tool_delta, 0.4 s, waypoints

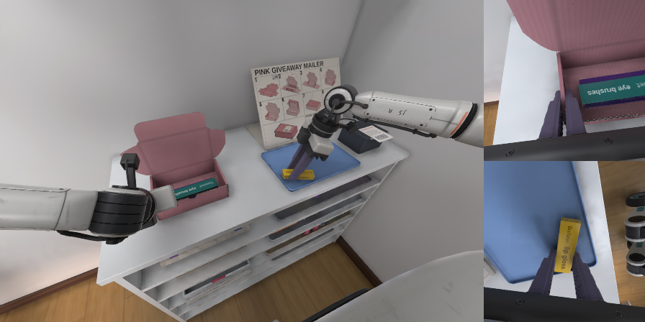R 167 426 416, -26 97 1, -4 0 -100, 29. L -240 421 296, -26 76 59, 92 0 40, 6. Base. Head -22 42. Camera 450, 0 67 74, 100 0 0

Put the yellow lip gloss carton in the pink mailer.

R487501459500500500495 L498500502500499500496 B500500500
